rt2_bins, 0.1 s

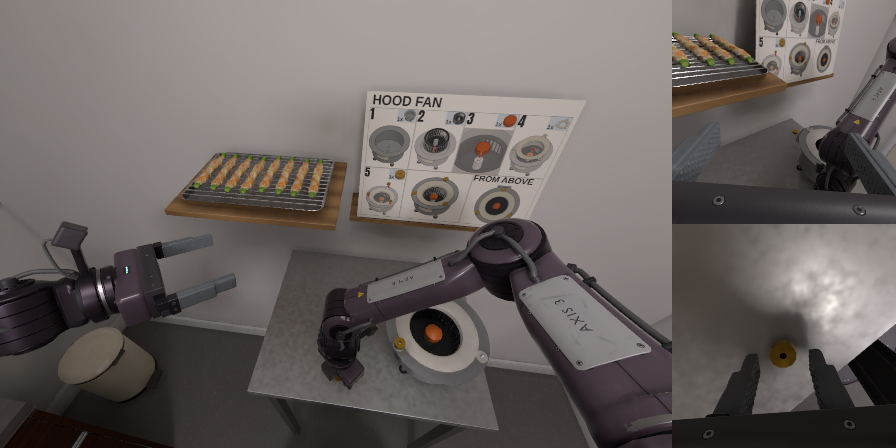R 350 -8 40, 0 0 -100, -75 -66 0, 43. L 393 196 446, 56 -80 -22, -79 -60 14, 110. Base. Head 0 44. Camera 136 2 776, 72 0 -70, 0 -100 0

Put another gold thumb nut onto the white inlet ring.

0 127 128 121 128 128 128 156 128 128 128 128 128 128 0 128 128 128 128 128
